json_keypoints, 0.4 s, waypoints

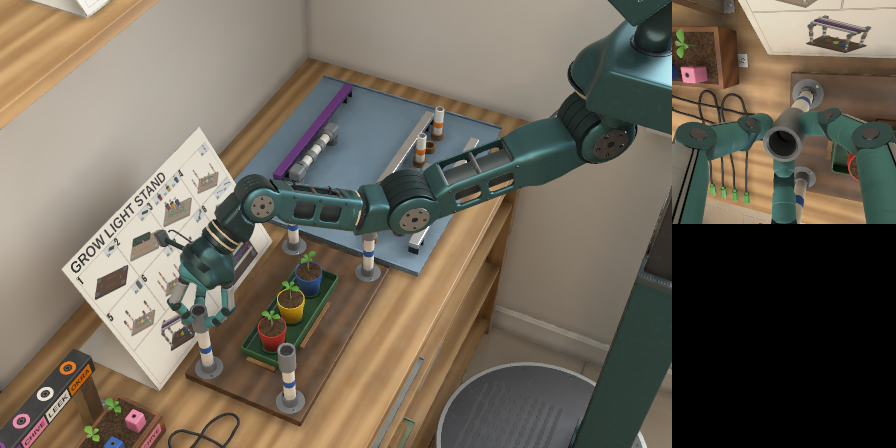R 578 501 179, 12 25 -96, -45 -85 -28, 24, tips 0 -19 152, 19 11 152, -18 10 152. Base. Camera -64 1197 1327, 33 -62 -71, -88 -47 0
{"arm": {"points": [563.0, 471.0, 294.5, 587.7, 520.0, 185.5, 567.7, 482.4, 173.1], "thumb": [0.0, -19.0, 151.9], "index": [19.0, 11.0, 151.8], "middle": [-17.8, 10.3, 152.3]}, "base": [0.0, 0.0, 0.000]}

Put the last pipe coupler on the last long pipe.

{"arm": {"points": [563.0, 471.3, 285.1, 584.5, 514.2, 174.1, 571.0, 488.9, 165.7], "thumb": [0.0, -9.2, 147.7], "index": [4.0, 5.0, 144.8], "middle": [-1.8, 4.8, 145.2]}}
